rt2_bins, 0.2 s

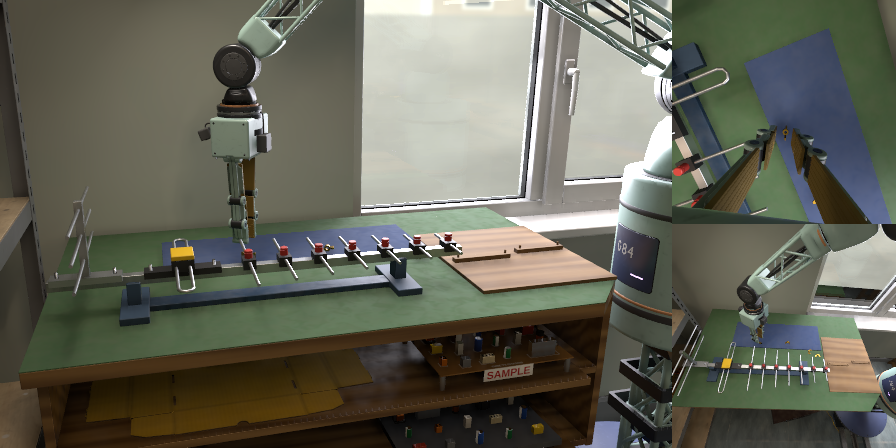R 910 -243 879, 0 0 -100, -47 -89 0, 31. Base. Camera 1041 1078 1293, -23 -93 -29, -97 24 0

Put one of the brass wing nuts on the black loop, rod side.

0 128 128 128 128 128 128 226 128 128 128
